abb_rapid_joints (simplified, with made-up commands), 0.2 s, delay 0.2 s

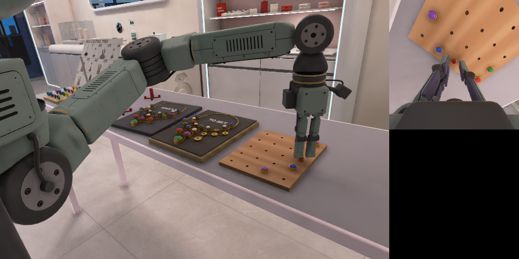R joints 1 107 85 89 73 95 -19, 596 -398 49, 0 0 -100, 95 31 0, 22. Torso joints 577. Base. Camera 23 -373 346, 85 35 -40, 35 -93 -9
MoveAbsJ [0.9,107.1,85.4,88.7,72.9,94.9,-19.2], v10, fine, tool0;
g_MoveTo 22.4;
Set_torso [577.0];
Set_base [0.0,0.0,0.0];

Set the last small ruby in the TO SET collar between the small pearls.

MoveAbsJ [0.7,106.6,85.8,89.2,73.4,94.3,-19.2], v20, fine, tool0;
Set_base [0.0,0.1,0.0];
